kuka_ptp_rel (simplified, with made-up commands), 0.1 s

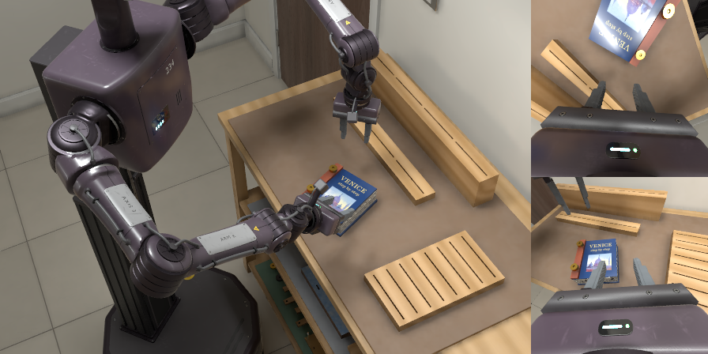R joints 76 30 -112 96 -5 -1 -107, 499 106 162, 25 81 -53, 95 -30 0, 50. L joints 104 63 -121 102 -70 2 -135, 452 341 166, 0 0 -100, -99 -12 0, 50. Torso joints 840. Base. Camera 874 -925 1498, -32 59 -74, 90 42 -6

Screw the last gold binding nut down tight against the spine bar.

END
